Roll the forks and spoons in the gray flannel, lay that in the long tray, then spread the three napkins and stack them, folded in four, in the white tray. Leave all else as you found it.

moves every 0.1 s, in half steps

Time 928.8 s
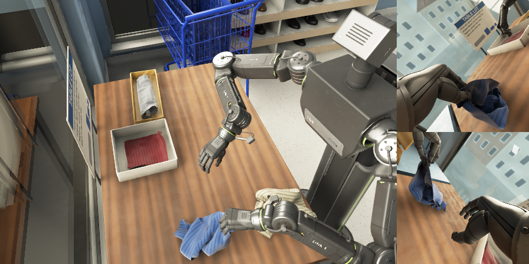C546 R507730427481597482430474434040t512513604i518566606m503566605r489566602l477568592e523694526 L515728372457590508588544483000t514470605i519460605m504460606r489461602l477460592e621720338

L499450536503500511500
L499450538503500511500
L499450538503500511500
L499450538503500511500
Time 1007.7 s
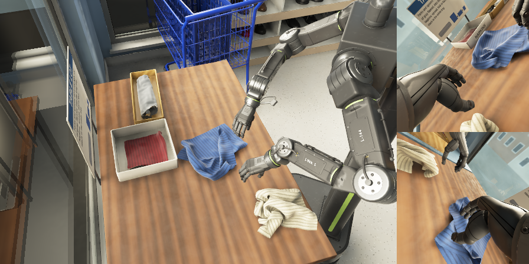C546 R543746482495600493441491419042t512512604i517566605m503567606r490567602l477569592e598693566 L543744427495600501600505492042t512488605i518433605m503433605r489433602l477431592e610672369

R541516458498518501500 L484490470499508503500e510480494
R542516460500518500500 L484490470499508503500e522494500
R541516458501518502500 L486490471501508502500e531500503
R541516458501518502500 L486490471501508502500e533510508
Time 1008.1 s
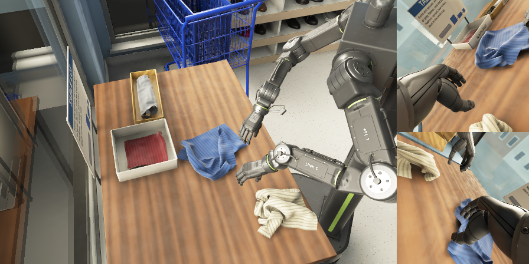C546 R549749475494600493433491426042t512512604i517566605m503567606r490567602l477569592e603700561 L540742422494600501599506487042t512488605i518433605m503433605r489433602l477431592e613670368

R541516458499518503500 L486490471501508502500e533510508
R541516458498518501500 L486490471499508503500e529510508
R541516458498518501500 L484490470499508503500e524506506
R542518460500518500500 L484490470499508503500e517504504
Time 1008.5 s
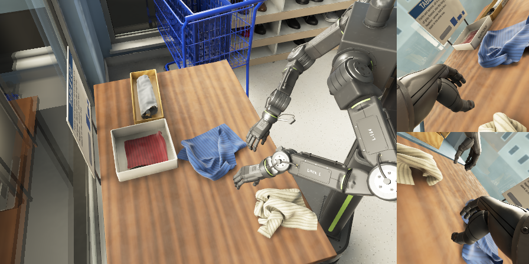C546 R555752468493600493426490434042t512512604i517566605m503567606r490567602l477569592e608706555 L537741417493600501598507482042t512488605i518433605m503433605r489433602l477431592e618671370

R542518460501518502500 L484490470501508502500e517504504
R541518458499518503500 L486492471501508502500e514502503
R540518460499516503500 L487490473501506504500e512500502
R534520467498514501500 L492492480499506503500e507500501
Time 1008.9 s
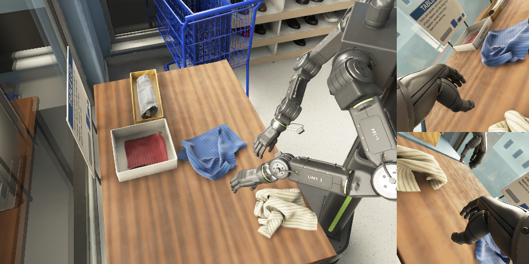C546 R562755461491599494420489441042t512512604i517566605m503567606r490567602l477569592e614712548 L534740412492600502597508478042t512488605i518433605m503433605r489433602l477431592e620672370

R528522474500512500500 L495494487e504502500
R520522481500510500500
R517524484500508500500 L499498498
R515526488500508500500e513506480
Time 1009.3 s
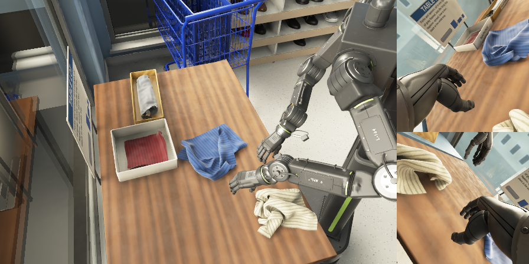C546 R565759457491599494416490446042t512512604i517566605m503567606r490567602l477569592e618715543 L533739411492600502597508477042t512488605i518433605m503433605r489433602l477431592e621672370

R515526488500508500500e512506480
R515526488500508500500
R515524488
R512520491501506502500
